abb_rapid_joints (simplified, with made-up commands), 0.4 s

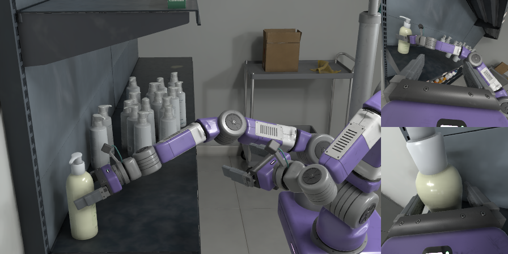R joints -11 70 25 48 68 -15 73, 783 108 126, 88 36 -31, 38 -93 0, 94. L joints 39 -20 -2 135 73 79 70, 332 213 280, 66 -75 -7, -71 -65 28, 94. Torso joints 208. Camera 460 1286 774, 0 -94 -35, -100 1 -1
T_ROB_R: MoveAbsJ [-11.1,70.1,24.9,48.4,67.7,-15.0,73.0], v10, fine, tool0;
T_ROB_R: g_MoveTo 94.0;
T_ROB_L: MoveAbsJ [39.1,-19.9,-2.3,135.0,73.2,79.3,69.6], v10, fine, tool0;
T_ROB_L: g_MoveTo 94.0;
Set_torso [207.7];

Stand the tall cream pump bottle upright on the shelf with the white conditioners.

T_ROB_R: MoveAbsJ [-7.5,65.2,28.8,59.2,54.2,-18.9,84.9], v150, fine, tool0;
T_ROB_L: MoveAbsJ [39.1,-20.0,-2.3,135.1,73.2,79.3,69.6], v10, fine, tool0;
